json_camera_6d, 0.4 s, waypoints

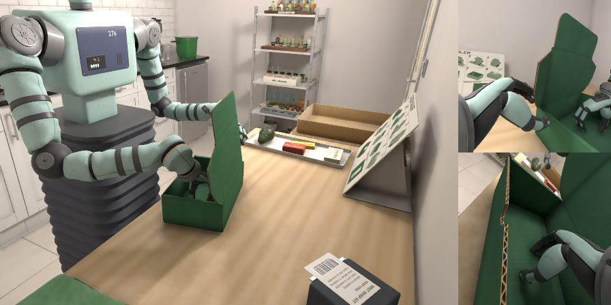R -77 142 928, -6 92 39, 81 -18 55, 37, tips 13 13 104, 17 63 104, 3 63 104. L 5 -28 1049, -19 82 -54, -86 12 49, 42, tips 13 -12 104, 18 -69 106, 4 -66 105. Base. Camera 528, 2 -91 -41
{"right": {"position": [-0.077, 0.142, 0.928], "rotation": [-0.580, -0.347, 0.737, 0.812, -0.179, 0.555], "gripper": 0.037, "thumb": [0.013, 0.013, 0.104], "index": [0.017, 0.063, 0.104], "middle": [0.003, 0.063, 0.104]}, "left": {"position": [0.005, -0.028, 1.049], "rotation": [-0.470, -0.563, -0.680, -0.861, 0.122, 0.493], "gripper": 0.042, "thumb": [0.013, -0.012, 0.104], "index": [0.018, -0.069, 0.106], "middle": [0.004, -0.066, 0.105]}, "base": [0.000, 0.000, 0.000]}

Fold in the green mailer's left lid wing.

{"right": {"position": [-0.079, 0.149, 0.930], "rotation": [-0.581, -0.348, 0.736, 0.811, -0.165, 0.562], "gripper": 0.043, "thumb": [0.012, 0.013, 0.104], "index": [0.018, 0.069, 0.105], "middle": [0.003, 0.068, 0.105]}, "left": {"position": [-0.029, -0.006, 1.010], "rotation": [-0.626, -0.492, -0.606, -0.775, 0.306, 0.552], "gripper": 0.040, "thumb": [0.013, -0.013, 0.104], "index": [0.017, -0.063, 0.105], "middle": [0.004, -0.065, 0.104]}, "base": [0.000, 0.000, 0.000]}
